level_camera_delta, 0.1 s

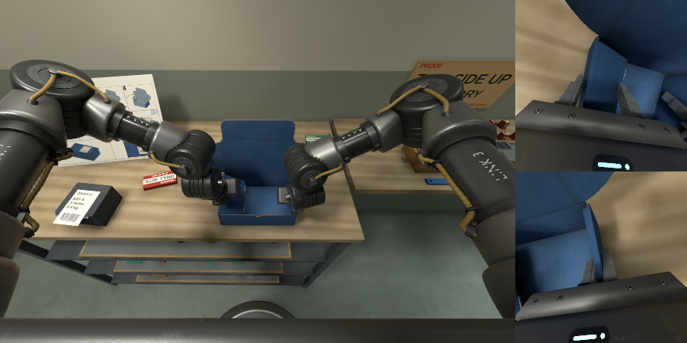R 113 609 366, 1 88 47, 100 -1 -1, 9. L -90 581 366, 17 89 42, 98 -18 -1, 60. Base. Head 0 52. Camera 641, 0 79 62, 100 0 0

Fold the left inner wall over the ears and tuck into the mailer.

R498500500500500501492 L498520497493501518490 B500500500
